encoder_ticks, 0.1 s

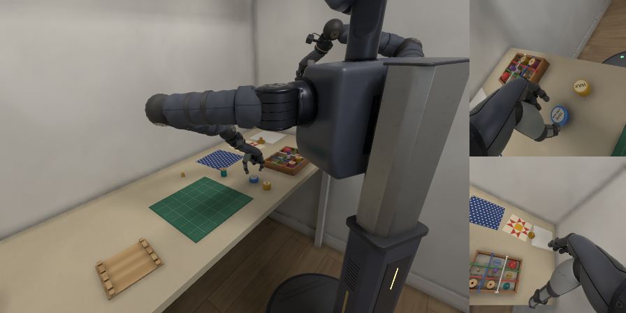R joints 112 50 -80 119 -96 88 -121, 478 -150 401, 0 0 -100, 98 19 0, 96, tips 15 -12 123, 21 106 124, 4 106 125, -13 107 122, -28 104 102. L joints 89 56 -120 115 107 -34 -50, 396 152 60, -1 0 -100, 1 100 0, 30, tips 15 -16 124, 15 -78 126, 6 -44 74, -10 -40 66, -22 -40 59. Torso joints 713. Base. Camera -426 488 542, 87 -27 -42, -32 -95 -6
3326,2612,1139,3400,955,3046,675,96,15,-12,123,21,106,124,4,106,125,-13,107,122,-28,104,102,3064,2687,686,3356,3266,1665,1483,30,15,-16,124,15,-78,126,6,-44,74,-10,-40,66,-22,-40,59,713,0,0,2048

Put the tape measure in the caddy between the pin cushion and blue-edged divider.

3326,2612,1139,3400,955,3046,675,96,15,-12,123,21,106,124,4,106,125,-13,107,122,-28,104,102,3050,2682,686,3347,3261,1675,1477,30,15,-15,124,15,-78,126,6,-44,74,-10,-40,66,-22,-40,59,713,0,0,2048
